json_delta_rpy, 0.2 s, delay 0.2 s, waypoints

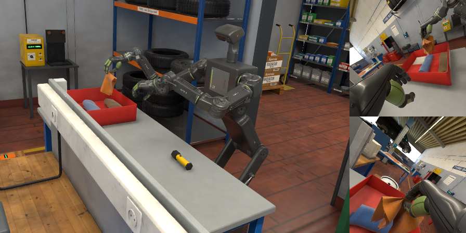R 602 -467 1123, 47 -5 -88, 88 -9 47, 0, tips 14 45 122, 21 60 126, 4 59 125, -12 55 122, -28 56 109. L 567 -100 1080, 8 -41 -91, -60 70 -37, 32, tips 15 -24 124, 21 -70 125, 4 -70 125, -13 -71 121, -27 -73 109. Base. Camera 1444 1512 1670, -53 -77 -36, -84 54 8

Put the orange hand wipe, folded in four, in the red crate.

{"right": {"position": {"x": 0.1, "y": -1.1, "z": -0.5}, "rotation": {"roll": 0.1, "pitch": 0.0, "yaw": 0.0}, "grip": 0.01, "thumb": {"thumb_x": 3.6, "thumb_y": 19.7, "thumb_z": -9.6}, "index": {"index_x": -0.3, "index_y": -14.1, "index_z": -6.3}, "middle": {"middle_x": 0.2, "middle_y": -6.5, "middle_z": -3.6}, "ring": {"ring_x": 0.4, "ring_y": -0.8, "ring_z": -1.0}, "little": {"little_x": 0.1, "little_y": -0.1, "little_z": 0.0}}, "left": {"position": {"x": 0.2, "y": -0.9, "z": -0.1}, "rotation": {"roll": 0.1, "pitch": -0.1, "yaw": 0.4}, "thumb": {"thumb_x": 0.1, "thumb_y": 0.2, "thumb_z": 0.0}, "index": {"index_x": 0.0, "index_y": -0.1, "index_z": 0.0}, "middle": {"middle_x": 0.0, "middle_y": -0.1, "middle_z": 0.0}, "ring": {"ring_x": 0.0, "ring_y": -0.1, "ring_z": 0.0}, "little": {"little_x": 0.0, "little_y": 0.8, "little_z": 0.0}}, "base": {"forward": 11.2, "left": -61.0, "turn_left": 6.7}}
